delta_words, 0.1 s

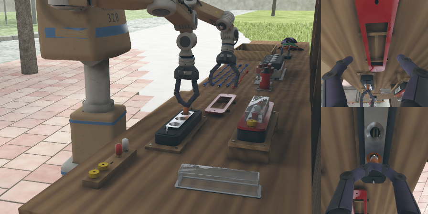R 96 383 1354, 0 100 0, -94 0 35, 0, tips 0 -8 145, 0 4 143. L 290 378 1686, -14 91 -38, 94 0 -35, 98, tips 0 58 146, 0 -57 147. Base. Camera 476, 0 28 96, 100 0 0

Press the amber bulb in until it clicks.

R down 15 near 1 tipaway 0 open 1t500507498i500493499 L right 1 tipaway 0 open 1t500499500i500500500 B500500500
